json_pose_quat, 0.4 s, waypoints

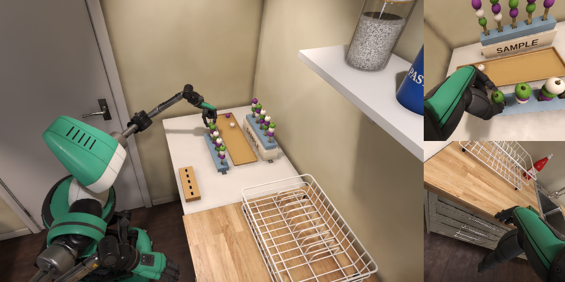R 400 -355 92, 0 0 -100, 100 0 0, 96, tips 15 -12 123, 21 106 124, 4 106 125, -13 107 122, -28 104 102. L 637 410 84, 7 -35 -94, -90 -43 10, 14, tips 15 -24 124, 15 -63 126, 7 -44 68, -10 -41 60, -21 -40 54. Base. Camera 541 -723 988, 7 74 -67, 100 -9 0
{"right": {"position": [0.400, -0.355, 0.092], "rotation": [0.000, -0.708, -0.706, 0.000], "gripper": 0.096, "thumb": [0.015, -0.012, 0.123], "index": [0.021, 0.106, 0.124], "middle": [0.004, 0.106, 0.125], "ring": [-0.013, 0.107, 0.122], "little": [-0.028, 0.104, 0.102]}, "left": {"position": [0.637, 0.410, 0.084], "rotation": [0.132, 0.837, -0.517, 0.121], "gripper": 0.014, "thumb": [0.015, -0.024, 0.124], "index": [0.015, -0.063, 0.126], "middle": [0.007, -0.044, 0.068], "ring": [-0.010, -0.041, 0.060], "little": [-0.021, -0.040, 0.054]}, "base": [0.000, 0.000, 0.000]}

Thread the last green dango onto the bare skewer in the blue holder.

{"right": {"position": [0.401, -0.356, 0.093]}, "left": {"position": [0.637, 0.411, 0.059], "rotation": [0.133, 0.837, -0.517, 0.121], "gripper": 0.000, "thumb": [0.016, -0.030, 0.124], "index": [0.016, -0.058, 0.125], "middle": [0.007, -0.044, 0.067], "ring": [-0.010, -0.041, 0.059], "little": [-0.020, -0.040, 0.054]}}
